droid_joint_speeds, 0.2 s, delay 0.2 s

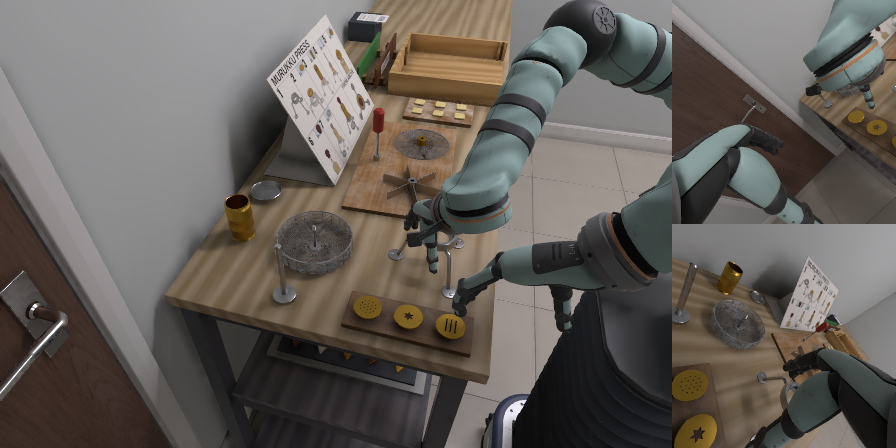R joints 126 12 -110 76 -112 108 -74, 493 36 167, 1 -1 -100, 50 -86 1, 81, tips 13 -10 103, 20 89 104, 5 90 105. L joints 102 103 -61 139 120 -94 93, 381 261 319, 0 0 -100, -100 0 0, 81, tips 13 10 103, 18 -89 104, 3 -90 105. Torso joints 234. Base. Camera 466 585 709, 22 -70 -68, -96 -29 -2

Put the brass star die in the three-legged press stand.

[-0.33, -0.44, -0.10, -0.47, -0.07, -0.13, 0.11, 0.13, 0.000, 0.041, 0.005, 0.000, -0.025, 0.000, 0.000, -0.056, 0.000, 0.00, 0.00, 0.00, 0.00, 0.00, 0.00, 0.00, 0.00, 0.000, 0.000, 0.000, 0.000, 0.000, 0.000, 0.000, 0.000, 0.000, 0.000, 0.000, 0.000, 0.00]
